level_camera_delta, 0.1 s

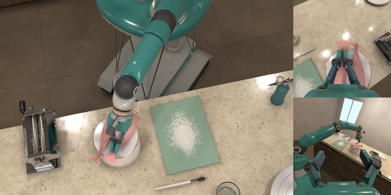R -274 1201 1130, 59 7 -80, -74 -33 -58, 96. L -181 1372 472, -23 78 -58, -93 0 37, 3. Camera 2448, -5 90 43, 100 5 0

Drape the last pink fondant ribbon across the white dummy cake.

R500500500500500500500 L492519480497500501503
